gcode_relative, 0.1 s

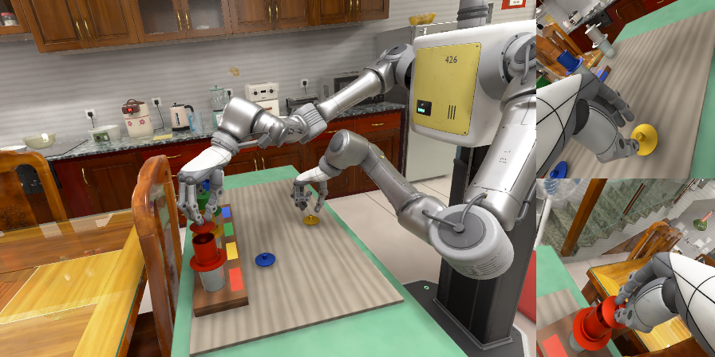R 791 153 203, 17 10 -98, 85 48 20, 3, tips 17 41 134, 26 62 135, 6 59 135, -11 46 60. L 493 -46 69, 4 -4 -100, -74 67 -6, 27, tips 15 -29 134, 25 -72 136, 7 -72 135, -11 -43 71. Base. Camera 732 712 485, -14 -92 -37, -97 20 -11

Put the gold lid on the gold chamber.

T1 G91 G1 X0.8 Y2.2 Z-1.1 A0.0 B0.0 C0.0 S0.0
T2 G91 G1 X0.0 Y0.0 Z0.0 A0.0 B0.0 C0.0 S27.5
